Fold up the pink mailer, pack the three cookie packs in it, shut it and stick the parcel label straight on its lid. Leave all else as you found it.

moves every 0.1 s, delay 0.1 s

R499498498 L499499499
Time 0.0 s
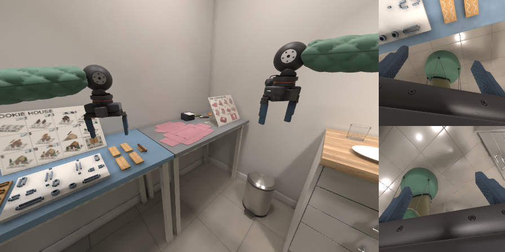C519 R580536365500600500597500524110e668491274 L419552370500600500597500524110e330514281 E486519

R499497498 L499497499
R499493499e497492505 L500493498e502496504
R500487499e497486505 L500488498e501490504
R500482498e497480505 L500482498e501484504
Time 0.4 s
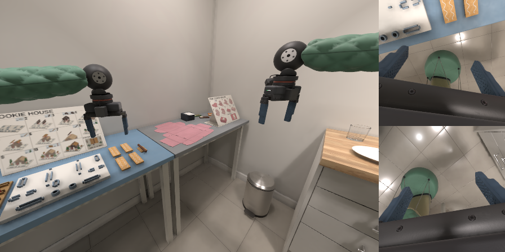C519 R580536365500600500597500524110e668491274 L419552370500600500597500524110e330513281 E486519

R499478498e497476505 L499478498e501482504
R499473498e496474505 L499474499e502479504
R499471499e495473504 L499472499e503478504
R499475499e496475504 L499475499e502480504
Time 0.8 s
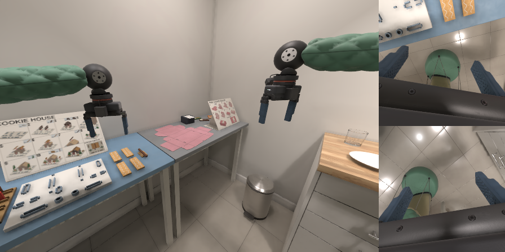C519 R580535365500600500597500524110e668490274 L419550370500600500597500524110e330513281 E486519

R500479498e497477505 L499480499e501482504
R500477499e497476505 L500478499e502480504
R499477499e497476505 L500477498e502480504
R499477498e496476505 L499477498e501481504
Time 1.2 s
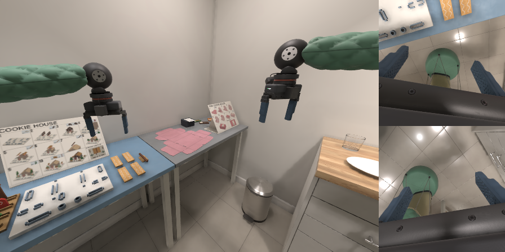C519 R580535365500600500597500524110e668490274 L419550370500600500597500524110e330513281 E486519

R499479498e497476505 L499479498e501482504
R499477498e497475505 L499478499e502481504
R499477498e497476505 L499478499e502481504
R499477498e497476505 L499478499e502481504
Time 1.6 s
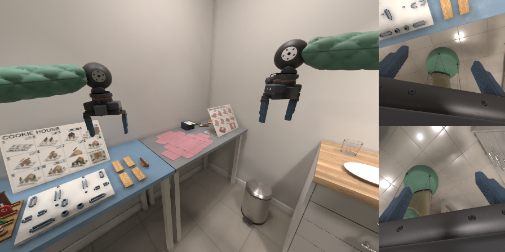C519 R580534365500600500597500524110e668490274 L419550370500600500597500524110e330513281 E486519

R500478498e497476505 L500478498e502481504
R500478498e497476505 L500478498e502481504
R499477499e496476506 L499478498e502481504
R499479499e496477506 L499480499e502482504
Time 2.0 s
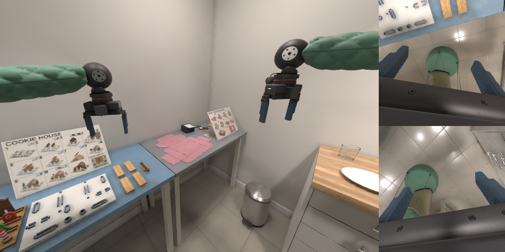C519 R580534365500600500597500524110e668490274 L419550369500600500597500524110e330513281 E486519

R499480498e497477505 L499480499e502483504
R499479498e497477505 L499479498e502482504
R499479498e497477506 L499479498e501482504
R499481498e497477506 L499482498e501482504
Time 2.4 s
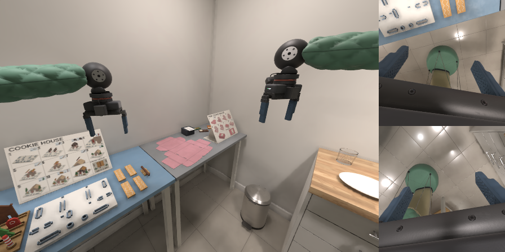C519 R580535365500600500597500524110e668491274 L419550369500600500597500524110e330513281 E486519

R499487498e498481506 L499488499e501486505
R499493498 L499493499
hold
R500498499
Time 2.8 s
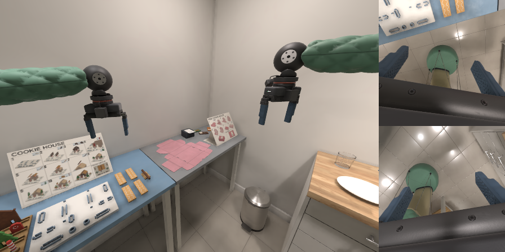C519 R580537365500600500597500524110e668491274 L419552370500600500597500524110e330514281 E486519

hold
hold
hold
R499497498 L499497498
R499493498e496491506 L499494498e502496504
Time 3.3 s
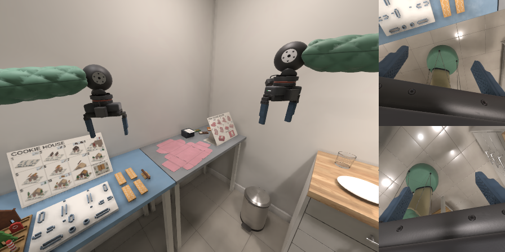C519 R580536365500600500597500524110e668491274 L419551369500600500597500524110e330514281 E486519

R499489498e496486506 L499489498e502491504
R499484498e497481506 L500484498e502487505
R499480498e496478506 L500481498e502484505
R499476498e495475505 L499477499e502481505
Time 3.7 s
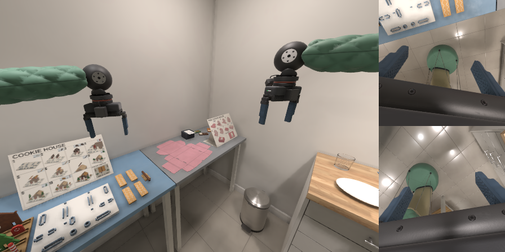C519 R580536365500600500597500524110e668491274 L419552369500600500597500524110e330514281 E486519

R499473498e495474505 L499473499e503480504
R499474498e495475505 L499474498e503480505
R499478498e496477506 L499479498e502482505
R500479498e496477506 L499480499e502482505
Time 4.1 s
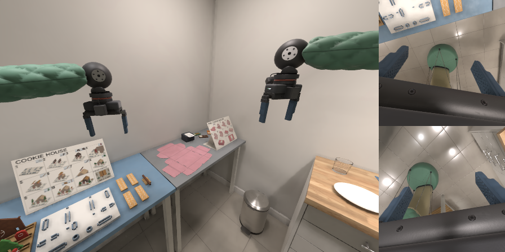C519 R580535365500600500597500524110e668491274 L419550369500600500597500524110e330513281 E486519

R500478499e496476506 L499478499e502481505
R499477498e496475506 L499478498e502481504
R499478498e496475506 L499479498e502482504
R499478498e496476506 L499478498e502482505
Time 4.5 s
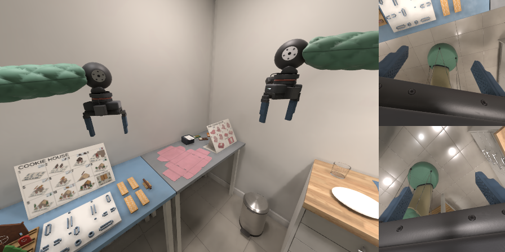C519 R580535365500600500597500524110e668491273 L419550369500600500597500524110e330513280 E486519

R499478498e496476506 L499479498e502482505
R499477498e496475506 L499477498e502480505
R499478498e496475506 L499479498e502481505
R499478498e496475506 L500478498e502481505
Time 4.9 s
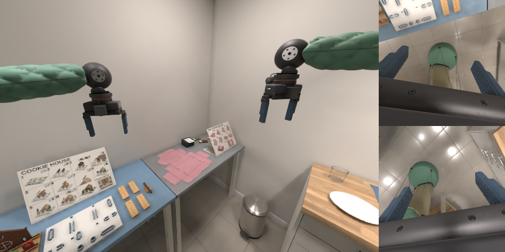C519 R580535365500600500597500524110e668491273 L419550369500600500597500524110e330513280 E486519

R499477498e496475506 L500477498e502480505
R499476498e496475506 L499477498e502480505
R499476498e496474506 L499477499e502480505
R499477498e496474506 L499478499e502480505
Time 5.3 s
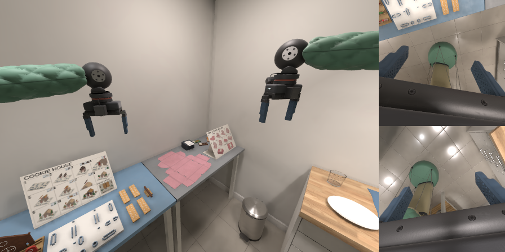C519 R580535365500600500597500524110e668491273 L419550369500600500597500524110e330513280 E486519

R499477498e496474506 L499477498e502480505
R499477498e496475506 L499477498e502480504
R499476498e496474506 L499477498e502480505
R499476498e496474506 L499477498e502480505
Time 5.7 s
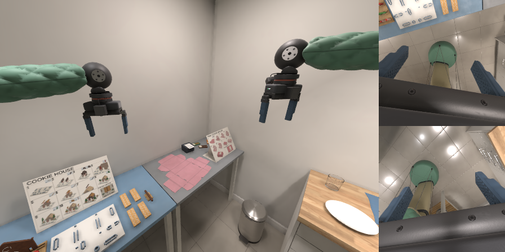C519 R580535365500600500597500524110e668491273 L419550369500600500597500524110e330513280 E486519

R499477498e496474506 L499478498e502480505
R499479498e496475506 L499479498e502481505
R499482497e497477506 L499482498e502482505
R499486497e497480507 L499486498e502486505
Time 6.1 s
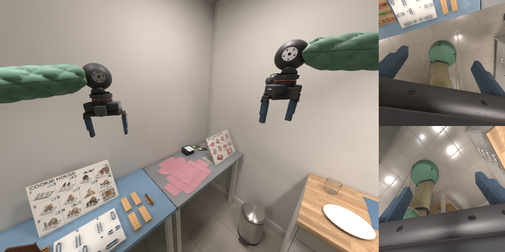C519 R580535364500600500597500524110e668491273 L419551369500600500597500524110e330513280 E486519

R500491498e496486507 L499491498e502492505
hold
R499497498
hold
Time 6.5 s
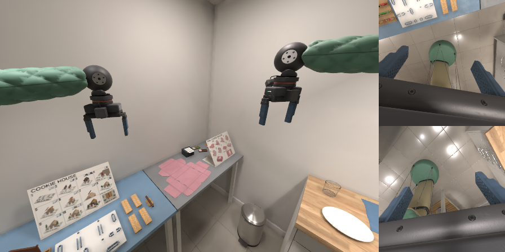C519 R580536364500600500597500524110e668491273 L419552369500600500597500524110e330514280 E486519

hold
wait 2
R500498498
R501499498
R503500498500501501500
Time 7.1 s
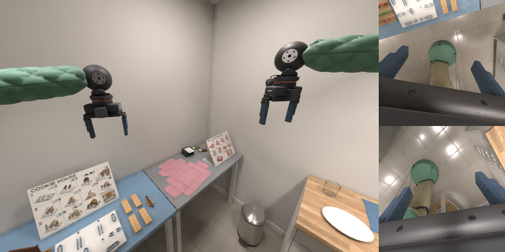C519 R580536364500600500597500524110e669492273 L419552369500600500597500524110e330514280 E486519

R504500498500502501500
R505501498500502501500
R506501498500502501500
R508502497500503502500
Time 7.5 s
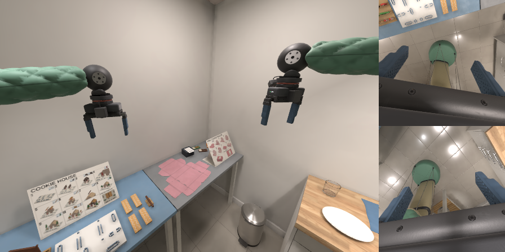C519 R583538364498600500598502522110e671495272 L419552369500600500597500524110e330514280 E486519

R509503497501503502500e504506500
R509504497500503502500e503505499
R509504497500503503500e504508500
R510505498500504503500
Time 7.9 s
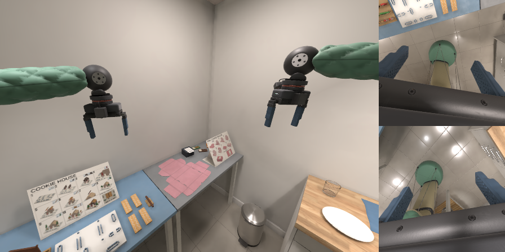C519 R587540364494600500598506517110e675501270 L419552369500600500597500524110e330514280 E486519

R511506498500504503500
R511508498499504503500
R510509498499504503500
R510510498500504504500
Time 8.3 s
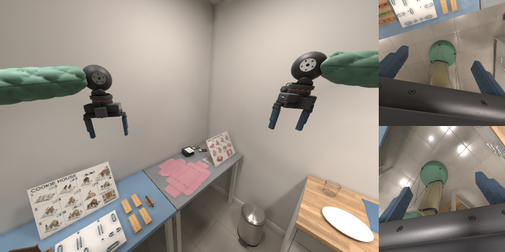C519 R592544364489599500599511511110e679509268 L419552369500600500597500524110e330514280 E486519

R509511498500504504500
R508513498499504504500
R506513499499504504500
R505514500499504505500
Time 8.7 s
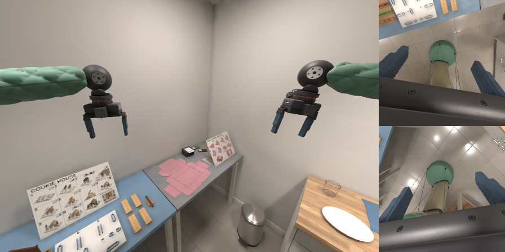C519 R596550365482598500598518505110e683520267 L419552369500600500597500524110e329514280 E486519

R504515500499503505500e505525509
R502517500498503504500e506530512
R499517501498503504500e506532514
R497517502498502505500e504533517
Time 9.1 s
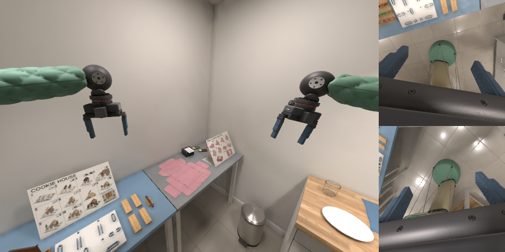C519 R597557366475597498597525499110e686531268 L419552369500600500597500524110e330514280 E486519

R494517502498502505500e504536518
R491517502498502504500e502539523
R488517503498501504500e500541527
R485517504498500504500e499543529
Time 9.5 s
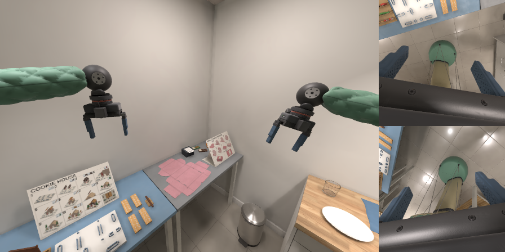C519 R593566368468595496595532496110e687543273 L418552369500600500597500524110e329514280 E486519

R483516504498500503500e497542531
R480515504498499503500e495541533
R477514505499499503500e492540534
R475513505499499503500e491538535
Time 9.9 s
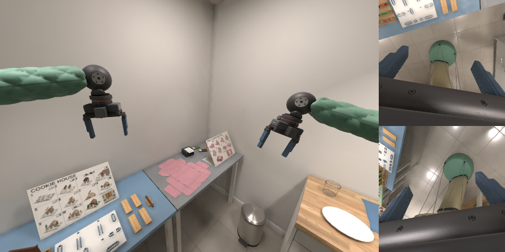C519 R585573371464593493593536496110e686555283 L418552369500600500597500524110e329514280 E486519

R473512505498498503500e488534536 Le503500505
R471511504498498502500e486530538
R465509505498497501500e483529544
R461508505499497501500e479525547
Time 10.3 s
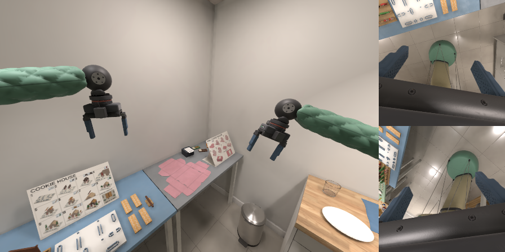C519 R573578374461591489592539498110e681566296 L419552369500600500597500524110e329513280 E486519

R465506504499497500500e481519540
R466504502499497500500e480515538
R465502501500496500500e479509537
R465502500500496499500e478505537
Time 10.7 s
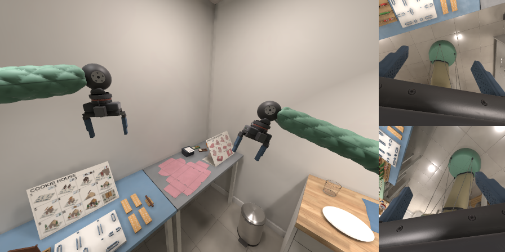C520 R559581375462591486592539502110e674570309 L419552368500600500597500524110e330513279 E486519

R465501499500497498500e477503537
R465500499501497498500e475502537
R466499498501496498500e474501536
R466498498501496497500e473497536
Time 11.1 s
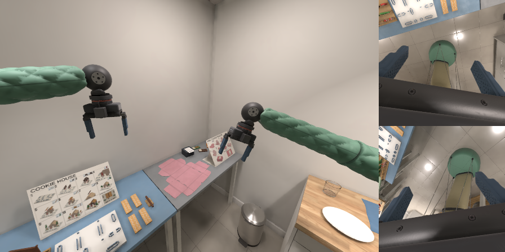C520 R544582376466593484593536507110e666570323 L419552368500600500597500524110e330513279 E486519

R467498497501497496500e475492533
R468497496502497496500e475491531
R469496495502496496500e474488530
R470496494502496496500e474488529 Le503500507
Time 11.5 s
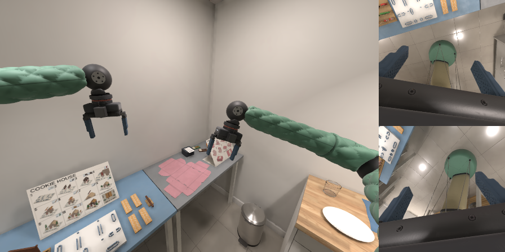C520 R531582375473595484595529513110e656566335 L419552368500600500597500524110e330513279 E486519

R473496495503497496500e475487526
R474496494503498495500e475486525 Le503504506
R476496494503498495500e475485523
R478496495503498495500e476485521
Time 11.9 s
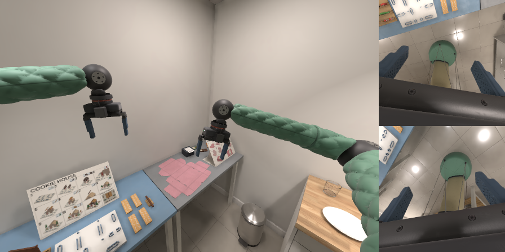C520 R520580373480597487596522517110e647558344 L419552368500600500597500524110e331513279 E486519

R480496495503498496500e478484518
R481496495503498496500e478484517
R483497494503498495500e478482516
R485497495503498495500e480483514
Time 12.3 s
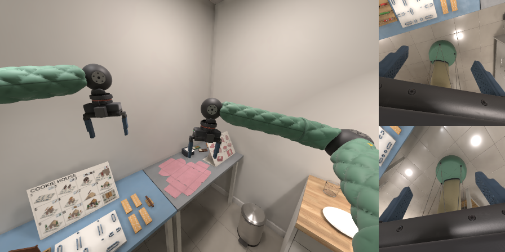C520 R512580372487599491597514521110e640550350 L419552368500600500597500524110e331513279 E486519

R486496495503499496500e480486513
R488496495503499496500e480487512
R489497496502499496500e482488511
R491497497502499497500e483488509
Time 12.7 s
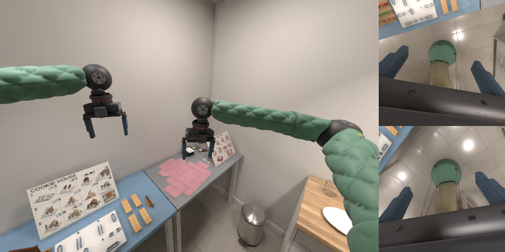C520 R507579370494600494597507523110e633543354 L419552368500600500597500524110e331513279 E486519

R492497497503499497500e485489508
R494497496503500497500e486490507
R494498496502500498500e488492506
R495498497501500498500e488494506
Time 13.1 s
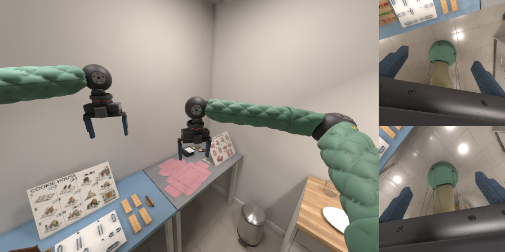C520 R504579370498600498597503524110e629538356 L419552368500600500597500524110e331513279 E486519

R497498498501500498500e491496505
R498498498e492497504
R498498498
R499498498501500500500
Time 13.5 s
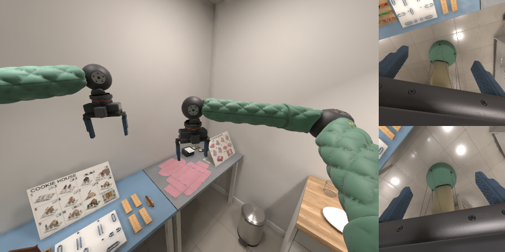C520 R502578369500600499597501524110e627535356 L419552368500600500597500524110e331513279 E486519

hold
hold
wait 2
R500498498
R500497497
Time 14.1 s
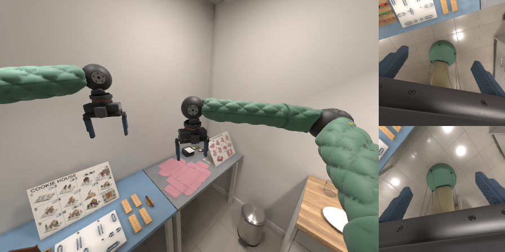C520 R502578369500600499597500524110e627535356 L419552368500600500597500524110e331513279 E486519

hold
hold
hold
E496509
E485532
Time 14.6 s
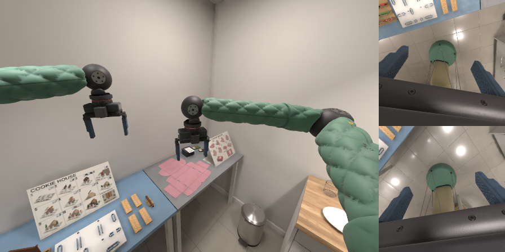C520 R502578369500600499597500524110e627535357 L419552368500600500597500525110e331512278 E486520

E469564
E456591
E452601
E457589
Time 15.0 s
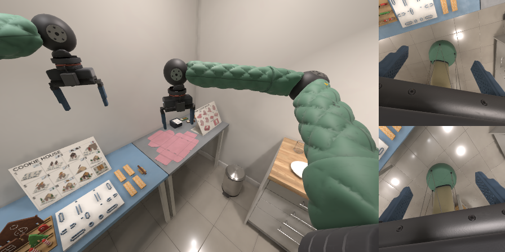C538 R480571370500600499592500539110e605528377 L398545356500600500592500539110e325506254 E477538

E471561
R501499499
hold
hold
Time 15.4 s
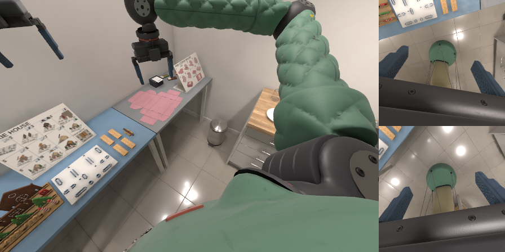C550 R466567370500600499588500548110e590524390 L386541348500600500587500548110e323502239 E471550

hold
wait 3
B501498501
B503495503
B506491506
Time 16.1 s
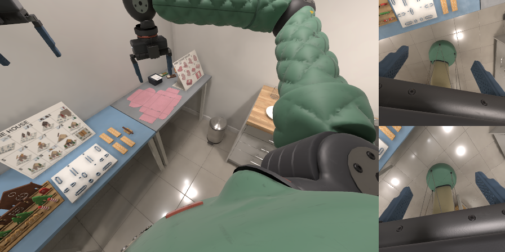C550 R466567370500600499588500548110e590524391 L386541347500600500587500549110e324502239 E471550

B508487509
B510484512
B513480514
B515476516
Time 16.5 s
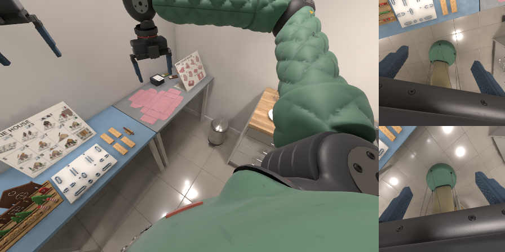C550 R466567370500600499588500548110e590524392 L386541348500600500587500549110e324502240 E471550

L502498499 B518473519
B520469522
B522467523
B524464525
